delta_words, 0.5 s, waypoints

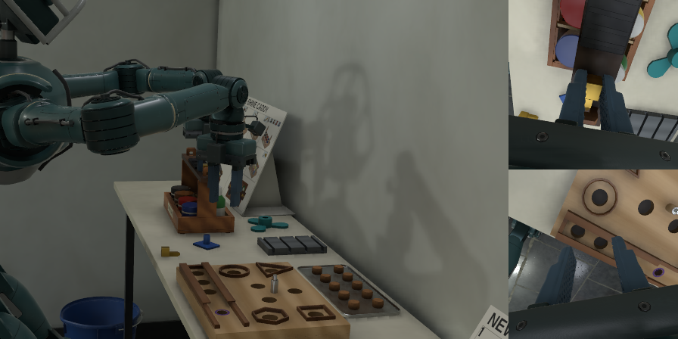R -39 386 1543, 1 100 1, 85 0 -52, 39. L -100 412 1960, 0 100 2, 97 0 23, 15. Base. Camera 574, 1 21 98, 100 -5 0

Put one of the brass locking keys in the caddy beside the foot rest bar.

R left 1 up 1 near 1 open 1 L right 4 near 14 tipnear 1 close 15 B500499500
